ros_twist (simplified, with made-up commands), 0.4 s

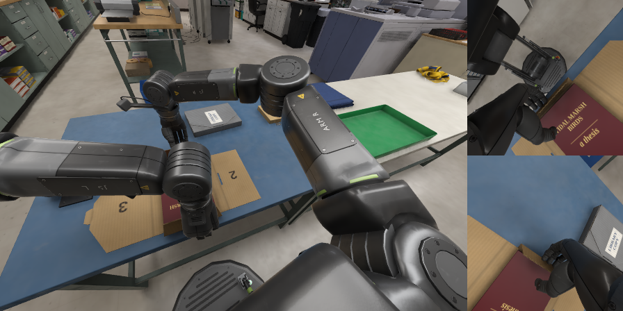R 541 -67 65, -56 8 -82, 81 -12 -57, 40, tips 15 20 124, 21 75 126, 4 76 126, -13 74 122, -27 76 109. L 307 -56 68, 54 -20 -82, 77 -29 57, 54, tips 15 -13 124, 21 -84 125, 4 -81 125, -12 -81 122, -28 -83 109. Base. Camera 129 -42 490, 55 -36 -76, -49 -87 6

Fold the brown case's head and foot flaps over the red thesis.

right_twist: {linear: {x: -0.093, y: 0.005, z: 0.006}, angular: {x: 0.02, y: 0.06, z: -0.50}}
right_gripper: {position: 0.033}
right_thumb: {thumb_x: 0.002, thumb_y: 0.014, thumb_z: -0.002}
right_index: {index_x: 0.001, index_y: -0.006, index_z: -0.001}
right_middle: {middle_x: 0.000, middle_y: 0.000, middle_z: 0.000}
right_ring: {ring_x: 0.000, ring_y: -0.004, ring_z: 0.000}
right_little: {little_x: 0.000, little_y: 0.000, little_z: 0.000}
left_twist: {linear: {x: 0.102, y: 0.013, z: 0.011}, angular: {x: -0.01, y: -0.01, z: 0.09}}
left_gripper: {position: 0.059}
left_thumb: {thumb_x: 0.001, thumb_y: 0.009, thumb_z: 0.000}
left_index: {index_x: 0.000, index_y: -0.003, index_z: 0.000}
left_middle: {middle_x: 0.000, middle_y: -0.011, middle_z: -0.001}
left_ring: {ring_x: 0.000, ring_y: -0.010, ring_z: 0.000}
left_little: {little_x: 0.000, little_y: -0.008, little_z: 0.000}
cmd_vel: {linear: {x: 0.000, y: 0.000}, angular: {z: 0.000}}
